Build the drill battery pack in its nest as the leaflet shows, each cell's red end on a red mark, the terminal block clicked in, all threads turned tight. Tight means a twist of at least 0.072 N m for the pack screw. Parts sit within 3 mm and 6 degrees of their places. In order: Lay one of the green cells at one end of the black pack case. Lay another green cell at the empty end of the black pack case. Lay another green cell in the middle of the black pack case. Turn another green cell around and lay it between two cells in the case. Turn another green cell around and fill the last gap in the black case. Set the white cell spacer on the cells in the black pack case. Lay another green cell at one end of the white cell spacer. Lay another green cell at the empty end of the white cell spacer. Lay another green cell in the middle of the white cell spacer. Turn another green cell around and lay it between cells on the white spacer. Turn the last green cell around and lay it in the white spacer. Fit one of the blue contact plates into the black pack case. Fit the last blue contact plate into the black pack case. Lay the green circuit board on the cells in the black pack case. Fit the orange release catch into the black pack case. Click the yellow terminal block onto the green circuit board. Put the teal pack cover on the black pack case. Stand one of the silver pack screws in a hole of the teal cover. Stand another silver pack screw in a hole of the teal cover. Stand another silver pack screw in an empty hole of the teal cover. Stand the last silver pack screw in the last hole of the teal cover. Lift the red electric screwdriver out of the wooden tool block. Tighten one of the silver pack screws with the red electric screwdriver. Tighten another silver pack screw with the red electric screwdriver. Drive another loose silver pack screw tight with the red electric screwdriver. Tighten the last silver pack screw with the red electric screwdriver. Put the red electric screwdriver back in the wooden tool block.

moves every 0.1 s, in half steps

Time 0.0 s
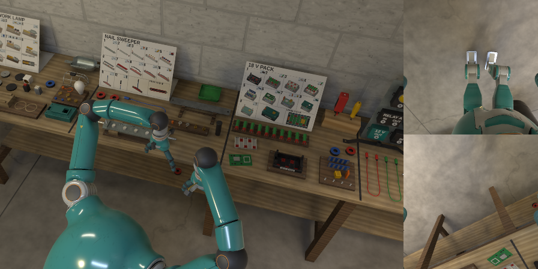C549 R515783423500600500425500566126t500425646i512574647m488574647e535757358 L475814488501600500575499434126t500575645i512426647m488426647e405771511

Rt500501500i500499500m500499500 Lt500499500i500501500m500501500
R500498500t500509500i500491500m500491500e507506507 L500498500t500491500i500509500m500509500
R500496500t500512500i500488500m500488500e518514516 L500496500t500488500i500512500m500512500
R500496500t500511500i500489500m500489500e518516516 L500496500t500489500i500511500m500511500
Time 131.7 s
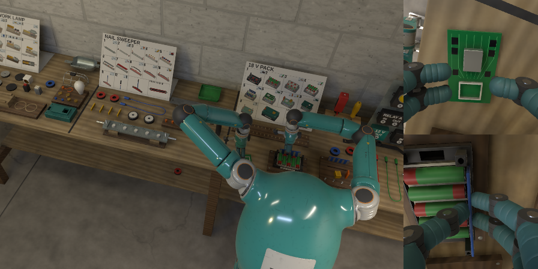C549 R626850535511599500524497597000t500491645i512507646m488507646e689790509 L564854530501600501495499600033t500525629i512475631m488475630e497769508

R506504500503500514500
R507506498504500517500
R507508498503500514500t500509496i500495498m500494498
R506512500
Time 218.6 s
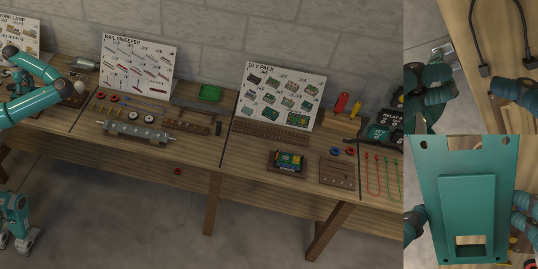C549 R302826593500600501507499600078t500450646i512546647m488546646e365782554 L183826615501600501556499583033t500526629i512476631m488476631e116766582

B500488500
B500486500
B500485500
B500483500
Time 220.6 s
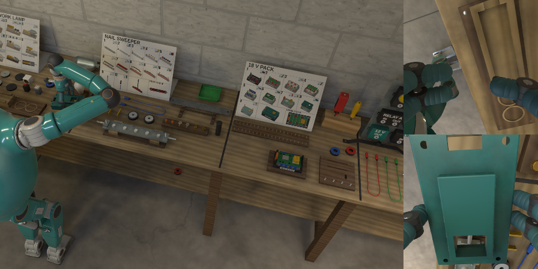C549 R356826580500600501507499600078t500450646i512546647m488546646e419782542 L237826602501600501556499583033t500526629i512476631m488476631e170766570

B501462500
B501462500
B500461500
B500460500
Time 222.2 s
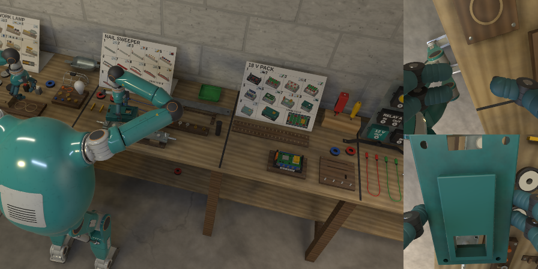C549 R425826565500600501507499600078t500450646i512546647m488546646e487782527 L306826587501600501556499583033t500526629i512476631m488476631e238766555

B500461500
B500462500
B500463500
B500464500
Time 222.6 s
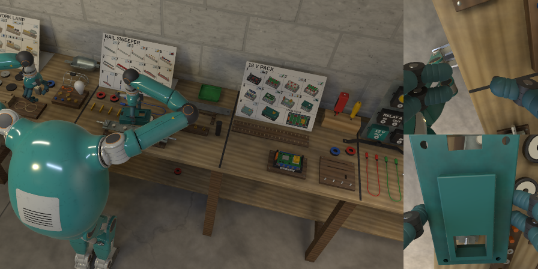C549 R441826561500600501507499600078t500450646i512546647m488546646e503782523 L322826583501600501556499583033t500526629i512476631m488476631e254766551

B500465500
B500466500
B500466500
B500467500
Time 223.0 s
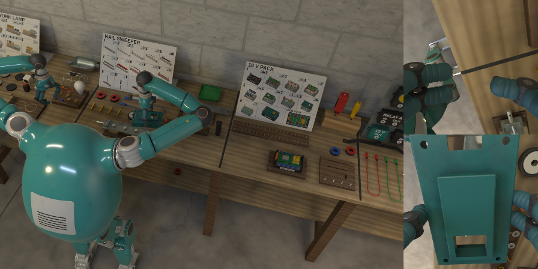C549 R455826558500600501507499600078t500450646i512546647m488546646e518782520 L336826580501600501556499583033t500526629i512476631m488476631e269766548

B500469500
B500470500
B500472500
B500473500
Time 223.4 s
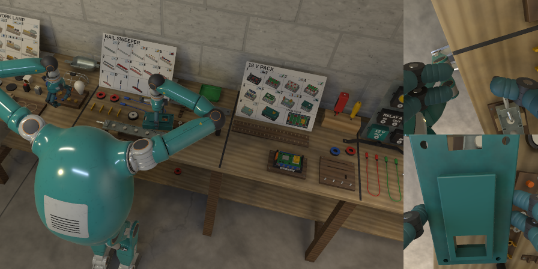C549 R468826555500600501507499600078t500450646i512546647m488546646e531782517 L349826577501600501556499583033t500526629i512476631m488476631e281766545

B500474500
B500476500
B500477500
B500479500
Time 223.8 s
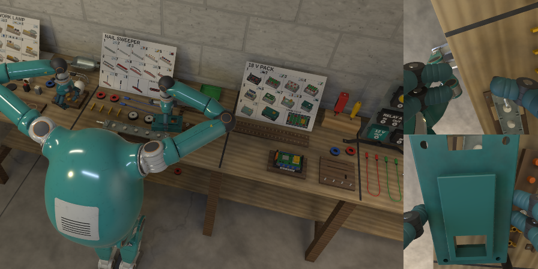C549 R479826553500600501507499600078t500450646i512546647m488546646e541782514 L360826575501600501556499583033t500526629i512476631m488476631e292766542

B500481500
B501482500
B501483500
B500485500
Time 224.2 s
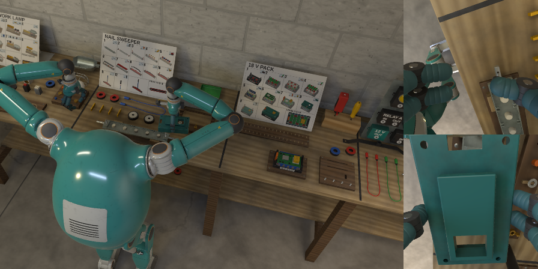C549 R487826551500600501507499600078t500450646i512546647m488546646e549782513 L368826573501600501556499583033t500526629i512476631m488476631e300766541

B500488500
B500489500
B500491500
B500493500
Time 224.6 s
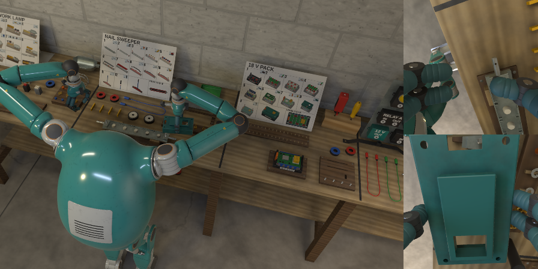C549 R491826550500600501507499600078t500450646i512546647m488546646e554782512 L372826572501600501556499583033t500526629i512476631m488476631e305766540

B500495500
B500496500
hold
B500499500
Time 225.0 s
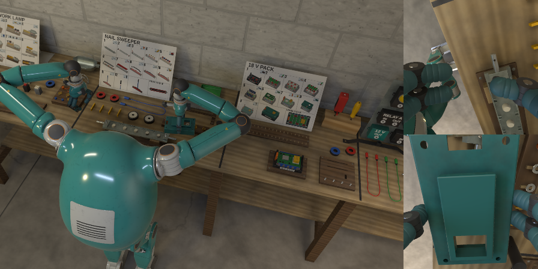C549 R493826550500600501507499600078t500450646i512546647m488546646e555782511 L374826572501600501556499583033t500526629i512476631m488476631e306766539

B500498500
B500496500
B500494500
B500492500
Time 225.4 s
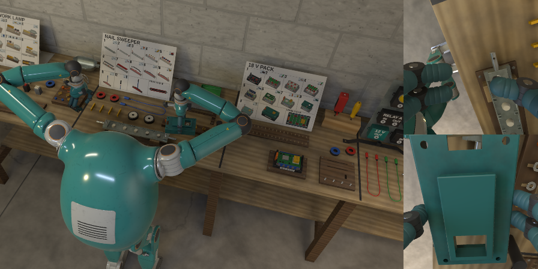C549 R494826550500600501507499600078t500450646i512546647m488546646e557782511 L375826571501600501556499583033t500526629i512476631m488476631e308766539

B500491500
B500489500
B500487500
B500485500
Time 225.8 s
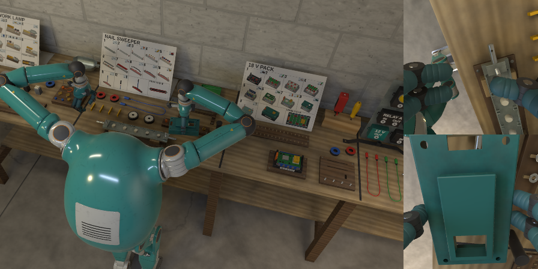C549 R499826548500600501507499600078t500450646i512546647m488546646e561782510 L380826570501600501556499583033t500526629i512476631m488476631e312766538

B500484500
B500482500
B500480500
B500479500
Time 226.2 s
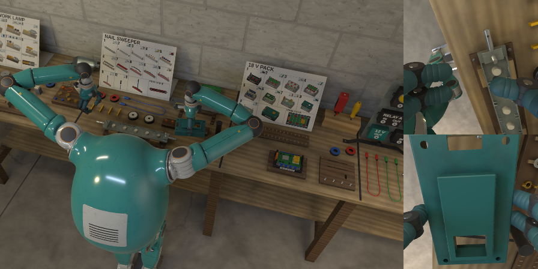C549 R505826547500600501507499600078t500450646i512546647m488546646e569782508 L386826569501600501556499583033t500526629i512476631m488476631e320766536

B500477500
B500475500
B500474500
B500473500
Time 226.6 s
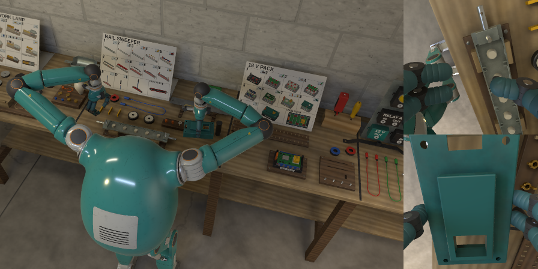C549 R517826544500600501507499600078t500450646i512546647m488546646e579782506 L398826566501600501556499583033t500526629i512476631m488476631e330766534

B500471500
B500470500
B500469500
B500468500
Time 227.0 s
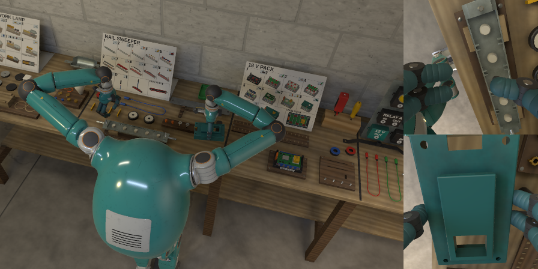C549 R530826541500600501507499600078t500450646i512546647m488546646e592782503 L411826563501600501556499583033t500526629i512476631m488476631e343766531

B500466500
B500465500
B500464500
B500464500
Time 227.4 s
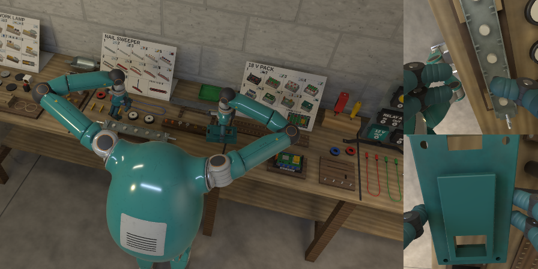C549 R545826538500600501507499600078t500450646i512546647m488546646e607782500 L425826560501600501556499583033t500526629i512476631m488476631e358766528

B500463500
B500462500
B500462500
B500461500
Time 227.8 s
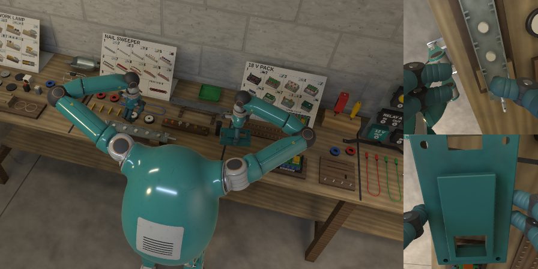C549 R561826535500600501507499600078t500450646i512546647m488546646e623782496 L441826556501600501556499583033t500526629i512476631m488476631e374766524

B500460500
B500460500
B500460500
B500459500
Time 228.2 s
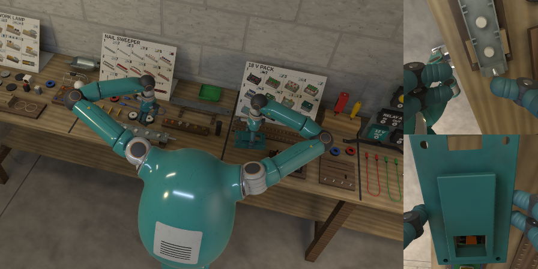C549 R578826531500600501507499600078t500450646i512546647m488546646e640782492 L459826553501600501556499583033t500526629i512476631m488476631e391766520

B500459500
B500459500
B500459500
B500459500
